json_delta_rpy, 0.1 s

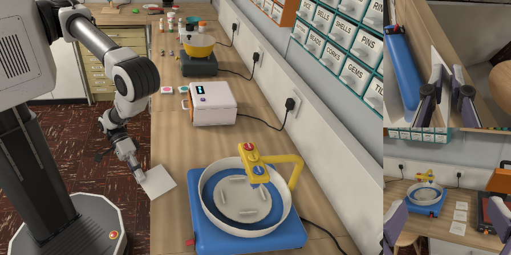R 544 -282 471, 54 84 -7, 84 -53 9, 96. L 430 176 23, 83 -20 -53, -51 12 -85, 10. Camera 911 -186 709, -47 62 -63, 78 62 3

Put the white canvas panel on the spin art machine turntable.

{"left": {"position": {"x": 4.7, "y": -2.2, "z": 16.4}, "rotation": {"roll": 0.2, "pitch": -0.3, "yaw": -0.2}, "grip": 0.00}}
